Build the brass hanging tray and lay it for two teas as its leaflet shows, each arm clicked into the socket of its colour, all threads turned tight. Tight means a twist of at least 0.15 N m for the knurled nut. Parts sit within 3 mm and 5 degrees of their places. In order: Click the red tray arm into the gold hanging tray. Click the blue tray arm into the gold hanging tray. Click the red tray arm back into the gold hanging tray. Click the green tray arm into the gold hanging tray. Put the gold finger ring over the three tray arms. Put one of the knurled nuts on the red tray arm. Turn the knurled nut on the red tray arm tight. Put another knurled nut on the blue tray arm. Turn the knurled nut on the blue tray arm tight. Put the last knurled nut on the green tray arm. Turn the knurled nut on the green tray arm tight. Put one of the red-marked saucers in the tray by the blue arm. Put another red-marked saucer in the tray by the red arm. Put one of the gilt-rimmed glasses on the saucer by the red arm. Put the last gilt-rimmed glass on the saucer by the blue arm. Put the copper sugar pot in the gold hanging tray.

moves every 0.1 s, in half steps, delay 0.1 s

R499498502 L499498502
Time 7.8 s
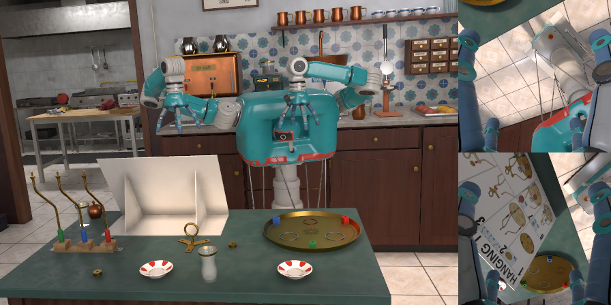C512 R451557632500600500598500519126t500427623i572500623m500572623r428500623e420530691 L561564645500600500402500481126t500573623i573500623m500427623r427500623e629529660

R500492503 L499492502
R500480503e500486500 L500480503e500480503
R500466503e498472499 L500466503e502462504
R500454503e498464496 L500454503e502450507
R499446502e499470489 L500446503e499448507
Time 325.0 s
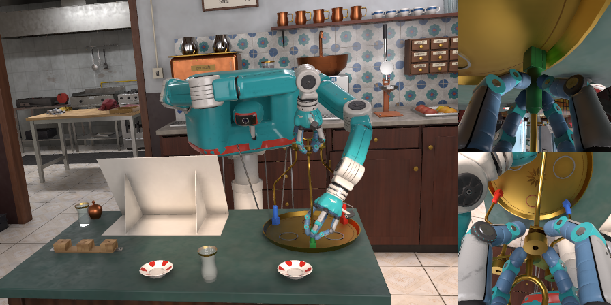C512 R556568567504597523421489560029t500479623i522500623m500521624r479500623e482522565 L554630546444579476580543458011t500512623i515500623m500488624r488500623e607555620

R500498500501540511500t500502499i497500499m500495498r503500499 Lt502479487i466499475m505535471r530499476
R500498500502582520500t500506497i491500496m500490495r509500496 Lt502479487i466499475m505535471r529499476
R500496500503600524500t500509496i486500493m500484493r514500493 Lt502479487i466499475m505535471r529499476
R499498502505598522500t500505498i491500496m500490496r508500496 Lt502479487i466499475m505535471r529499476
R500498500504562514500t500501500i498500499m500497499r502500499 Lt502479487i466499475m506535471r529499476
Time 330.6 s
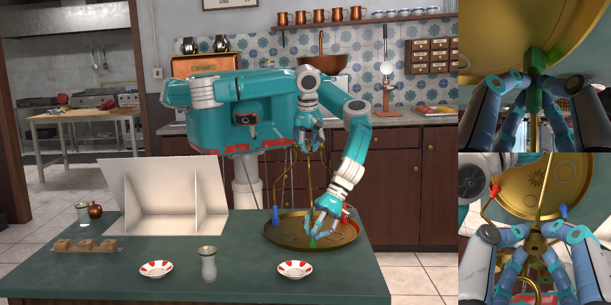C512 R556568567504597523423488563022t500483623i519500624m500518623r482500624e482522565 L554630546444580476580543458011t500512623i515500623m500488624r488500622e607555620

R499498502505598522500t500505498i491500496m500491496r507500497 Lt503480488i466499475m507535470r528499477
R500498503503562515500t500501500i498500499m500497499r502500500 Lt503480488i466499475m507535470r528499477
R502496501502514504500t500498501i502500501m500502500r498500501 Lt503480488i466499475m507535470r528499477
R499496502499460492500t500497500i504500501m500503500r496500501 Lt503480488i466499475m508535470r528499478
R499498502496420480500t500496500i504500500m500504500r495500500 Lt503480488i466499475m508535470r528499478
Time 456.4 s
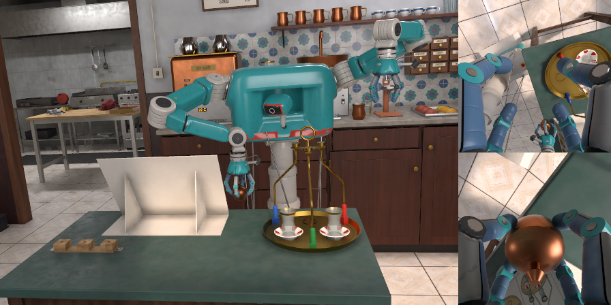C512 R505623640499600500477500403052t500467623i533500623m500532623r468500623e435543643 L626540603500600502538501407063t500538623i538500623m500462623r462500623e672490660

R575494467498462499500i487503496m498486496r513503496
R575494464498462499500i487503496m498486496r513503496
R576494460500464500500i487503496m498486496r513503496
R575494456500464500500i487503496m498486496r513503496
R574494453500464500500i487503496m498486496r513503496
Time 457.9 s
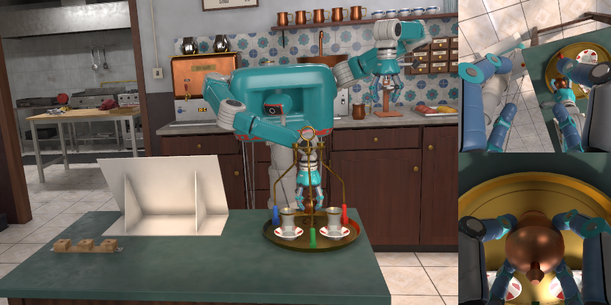C512 R562626601500600500561499421052t500467623i533500623m500532623r468500623e499548630 L626540603500600502538502407063t500538623i538500623m500462623r462500623e672490660

R501510493i487503496m498486496r513503496
Ri487503496m498486496r513503496
Ri487503497m498486496r513503496
Ri488503497m498486496r513503496
R497498500i488503497m498486496r513503496
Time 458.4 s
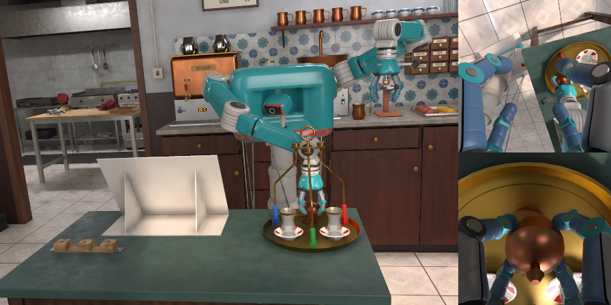C512 R563629599500600499561499421052t500467623i533500623m500532623r468500623e502550631 L626540603500600502538502407063t500538623i538500623m500462623r462500623e672490660

R490504499i487503496m498486496r513503496
R484508500i487503496m498486496r513503496
R489508501502498501500i487503496m498486496r513503496
R497504500i487503496m498486496r513503496
R502502501500500500500i488503496m498486496r513503496
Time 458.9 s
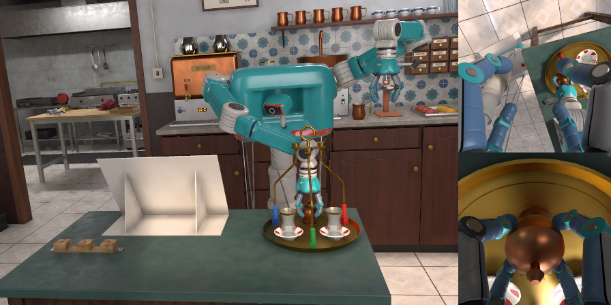C512 R560631598500600500562500421052t500467623i533500623m500532623r468500623e501551631 L626540603500600502538502407063t500538623i538500623m500462623r462500623e672490660

R500500503i488503497m498486496r513503496
R500498503i488503497m498486496r513503496
Ri487503497m498486496r513503496
Rt500509497i487503497m498486496r513503496
Ri487503496m498486496r513503496
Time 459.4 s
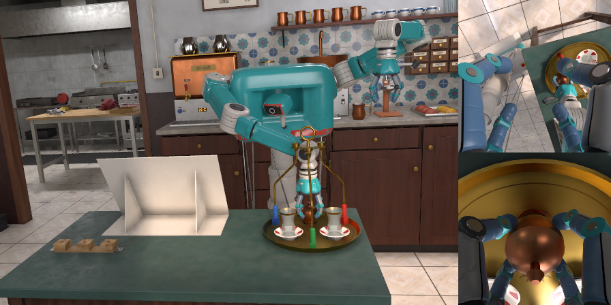C512 R561632598500600499561500421052t500467623i533500623m500532623r468500623e501552632 L626540603500600502538502407063t500538623i538500623m500462623r462500623e672490660

Ri487503496m498486496r513503496
R500498503i487503496m498485495r513503496
R500500503i488503496m498485495r513503496
R500502503i488503496m498486495r513503496
R500502503i488503496m498487496r513503496
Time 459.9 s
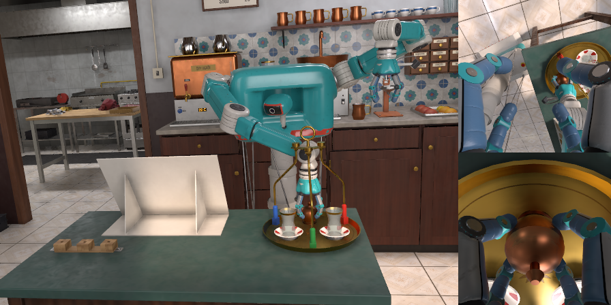C512 R561632599500600499561500421052t500467623i533500623m500532623r468500623e501552632 L626540603500600502538502407063t500538623i538500623m500462623r462500623e672490660

R499502502i488503496m498487496r513503496
R499502502i488503497m498486496r513503496
R499502502i488503497m498486496r513503496
R502502501i488503497m498486496r513503496
Ri488503497m498486496r513503496
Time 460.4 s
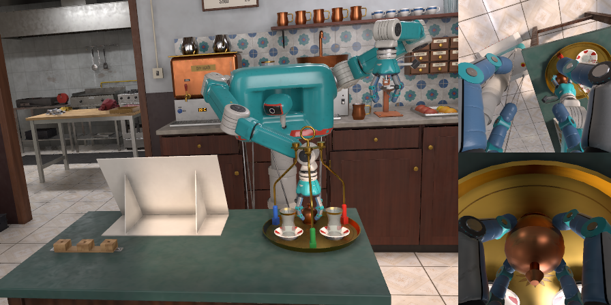C512 R561633599500600499561499421052t500467623i533500623m500532623r468500623e502553632 L626540603500600502538502407063t500538623i538500623m500462623r462500623e672490660

R499496502i488503497m498486496r513503497
R499496502i488503497m498486496r513503497
Ri488503497m498487496r513503496
Ri488503497m498486496r513503496
Ri488503497m498487496r513503496
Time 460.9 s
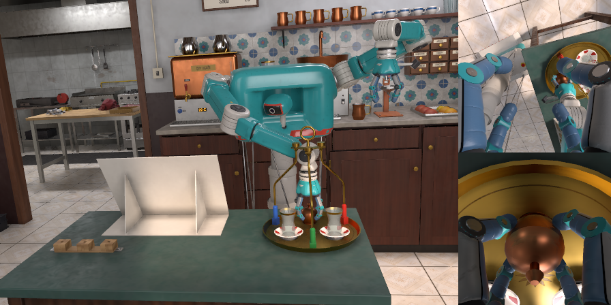C512 R561633599500600499561499421052t500467623i533500623m500532623r468500623e502553632 L626540603500600502538502407063t500538623i538500623m500462623r462500623e672490660

Ri488503497m498486496r513503496
Rt500507498i491502498m498490498r509502498
Rt500502500i497501500m500497500r503501500
Rt500499500i501500500m500501500r499500500
Rt500498500i502500500m500502500r498500500
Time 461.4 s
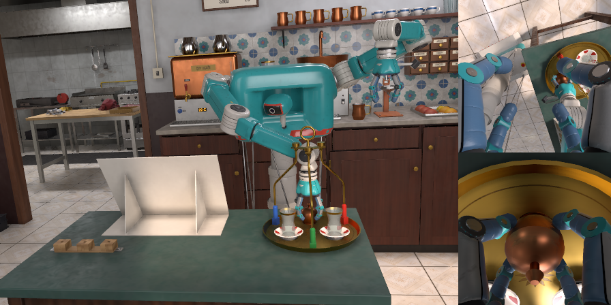C512 R561633599500600499561499421053t500467623i533500623m500533623r467500623e502553632 L626540603500600502538502407063t500538623i538500623m500462623r462500623e672490660

Rt500497500i503500500m500503500r497500500
Rt500496500i504500500m500505500r495500500
Rt500493500i507500500m500508500r492500500
hold
Ri505500500
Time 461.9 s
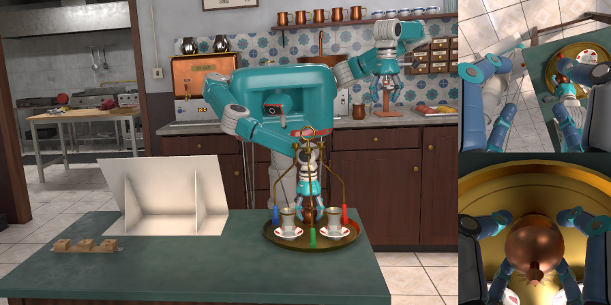C512 R561633599500600499561500421066t500460623i539500623m500539623r461500623e502553632 L626540603500600502538502407063t500538623i538500623m500462623r462500623e672490660

Rt500498500
hold
hold
hold
R502488501
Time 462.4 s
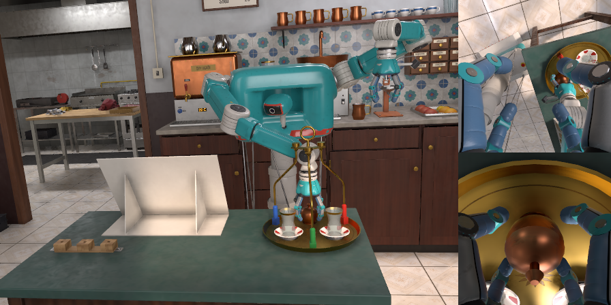C512 R561633599500600499561500421071t500458623i542500623m500542623r458500623e502553632 L626540603500600502538502407063t500538623i538500623m500462623r462500623e672490660

R502474501
R499462502
R499456502
R500448500
R500442503
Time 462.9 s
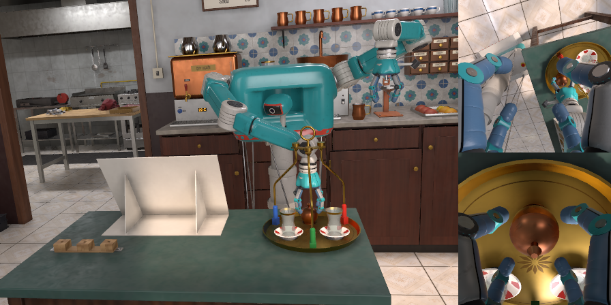C512 R561626599500600499561499421071t500457623i542500623m500542623r458500623e500549630 L626540603500600502538502407063t500538623i538500623m500462623r462500623e672490660

R501442508
R502446523
R507452551
R510456577
R513462593
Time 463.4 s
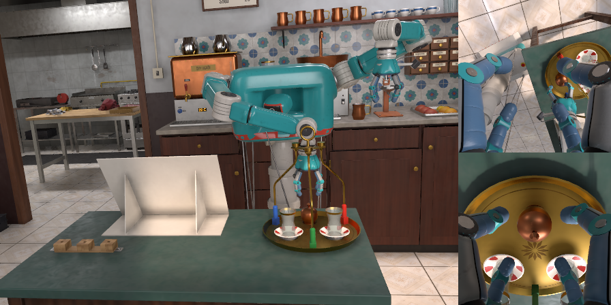C512 R562612606500600499561499421071t500457623i542500623m500542623r458500623e495540627 L626540603500600502538502407063t500538623i538500623m500462623r462500623e672490660

R513470595500502500500
R511476586
R507480569
R507484551
R504488535
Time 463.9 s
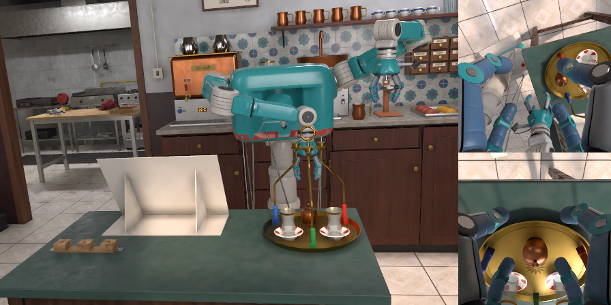C512 R564606628500600499561499420071t500457623i543500623m500542623r458500623e493535626 L626540603500600502538502407063t500538623i538500623m500462623r462500623e672490660

R503492518
hold
R500498503
hold
hold
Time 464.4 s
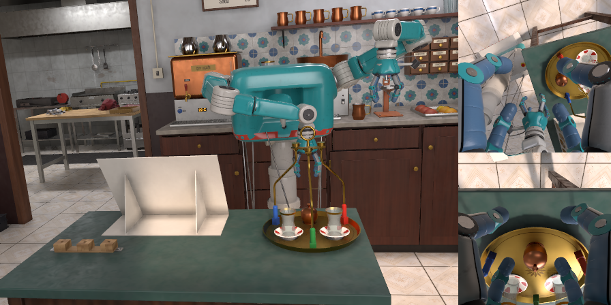C512 R564605631500600499561499420071t500457623i543500623m500542623r458500623e494534626 L626540603500600502538502407063t500538623i538500623m500462623r462500623e672490660

hold
hold
hold
hold
hold
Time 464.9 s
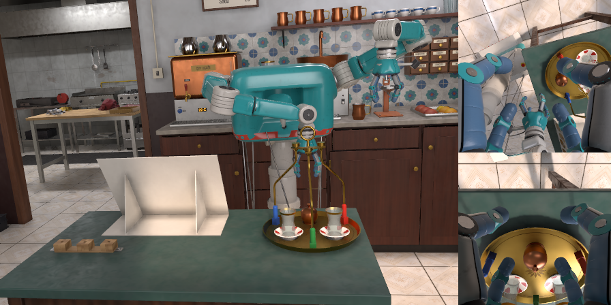C512 R564605631500600499561499420071t500457623i543500623m500542623r458500623e494534626 L626540603500600502538502407063t500538623i538500623m500462623r462500623e672490660

hold
hold
hold
hold
hold
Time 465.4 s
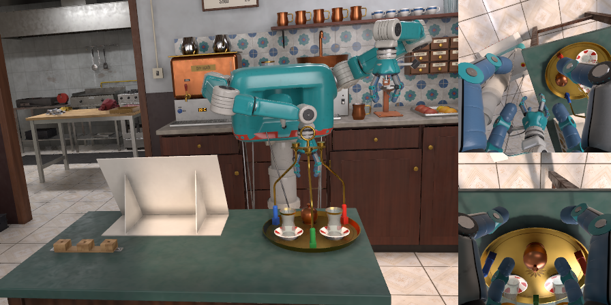C512 R564605631500600499561499420071t500457623i543500623m500542623r458500623e494534626 L626540603500600502538502407063t500538623i538500623m500462623r462500623e672490660

hold
hold
hold
hold
hold
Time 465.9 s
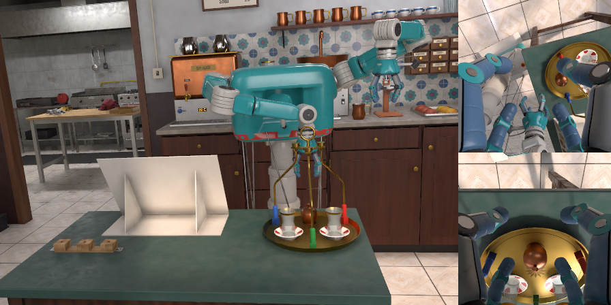C512 R564605631500600499561499420071t500457623i543500623m500542623r458500623e494534626 L626540603500600502538502407063t500538623i538500623m500462623r462500623e672490660

done
